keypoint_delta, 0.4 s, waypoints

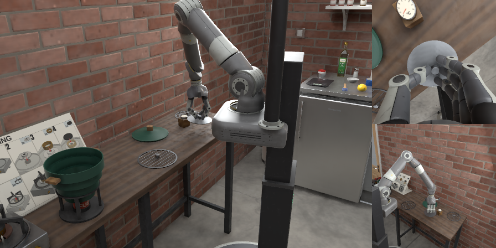R 58 648 1738, 8 100 2, 98 -8 18, 16, tips 0 -18 175, 30 13 176, 0 22 179, -30 11 177. Camera 762, -1 37 93, 100 2 0

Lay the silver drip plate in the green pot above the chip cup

R414463377516499499487501494t500507497i500500500m500488496r500499500
